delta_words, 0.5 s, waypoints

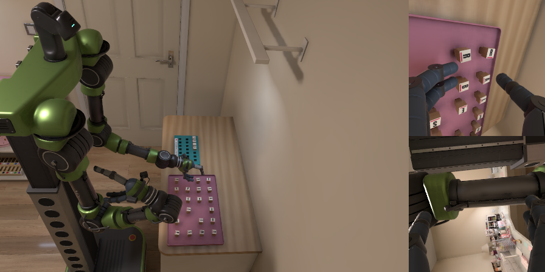R -257 829 601, -97 11 22, 10 99 -3, 126, tips 0 -75 146, 12 74 147, -12 74 147. L 83 1318 1050, 58 81 6, 81 -58 7, 53, tips 0 36 146, 12 -34 147, -12 -34 147. Base. Camera 1410, 7 69 72, 100 -10 0

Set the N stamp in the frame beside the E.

R right 0 L left 94 down 23 near 187 tipnear 2 cw 4 tipleft 35 close 1t500500500i500500500m500500500 B500500500
